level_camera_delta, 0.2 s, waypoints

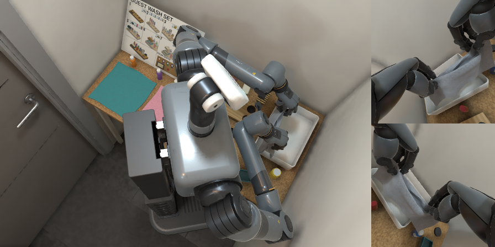R 356 1192 385, 0 100 0, 98 0 -18, 2, tips 13 42 121, 25 58 124, 6 62 127, -13 52 121. L 409 1193 522, 0 100 0, -86 0 51, 1, tips 21 -47 119, 25 -66 126, 6 -64 124, -14 -59 121. Base. Camera 1408, 0 93 36, 100 0 0

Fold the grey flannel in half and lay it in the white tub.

R499499500500500500498t507526487i498482492m500484492r500500499 L499500500500500500499t500480489i498526490m500506498r500500499 B500500500
